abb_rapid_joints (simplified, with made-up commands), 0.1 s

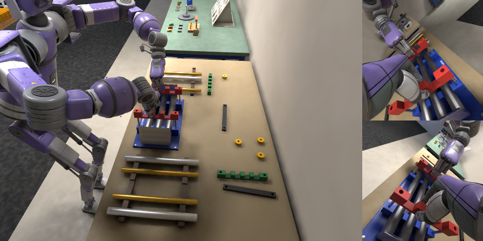R joints 117 46 -108 99 118 -44 -54, 485 -88 136, 6 1 -100, 0 100 1, 6, tips 16 31 124, 16 60 125, 7 45 63, -10 43 56. L joints 111 49 -100 101 111 -46 -52, 484 92 136, 10 -3 -99, 0 100 -3, 5, tips 15 -33 124, 15 -62 125, 7 -45 63, -10 -43 56. Torso joints 445. Base. Camera 671 -819 784, -6 73 -68, 100 8 0
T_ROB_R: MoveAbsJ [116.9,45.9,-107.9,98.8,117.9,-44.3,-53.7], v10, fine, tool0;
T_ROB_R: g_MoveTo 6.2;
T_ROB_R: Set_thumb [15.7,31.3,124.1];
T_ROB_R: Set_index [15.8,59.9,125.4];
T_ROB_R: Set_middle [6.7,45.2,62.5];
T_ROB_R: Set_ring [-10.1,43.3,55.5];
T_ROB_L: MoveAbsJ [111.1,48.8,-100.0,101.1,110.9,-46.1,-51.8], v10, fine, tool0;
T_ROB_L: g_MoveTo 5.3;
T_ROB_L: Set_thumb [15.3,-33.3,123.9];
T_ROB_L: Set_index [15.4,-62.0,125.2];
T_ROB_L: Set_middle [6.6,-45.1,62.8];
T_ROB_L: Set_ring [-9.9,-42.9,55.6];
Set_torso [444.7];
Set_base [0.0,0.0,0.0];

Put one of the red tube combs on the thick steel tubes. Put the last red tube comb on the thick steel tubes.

T_ROB_R: MoveAbsJ [116.3,45.8,-107.9,98.6,117.5,-43.9,-53.9], v30, fine, tool0;
T_ROB_R: g_MoveTo 0.0;
T_ROB_R: Set_thumb [19.1,58.2,113.2];
T_ROB_R: Set_index [20.5,33.8,113.5];
T_ROB_R: Set_middle [6.7,45.2,62.4];
T_ROB_R: Set_ring [-10.1,43.4,55.5];
T_ROB_L: MoveAbsJ [110.5,48.8,-100.2,101.1,110.4,-45.6,-52.0], v30, fine, tool0;
T_ROB_L: g_MoveTo 0.0;
T_ROB_L: Set_thumb [19.2,-57.4,113.9];
T_ROB_L: Set_index [20.6,-35.1,113.3];
T_ROB_L: Set_middle [6.5,-45.2,62.8];
T_ROB_L: Set_ring [-9.9,-43.0,55.6];
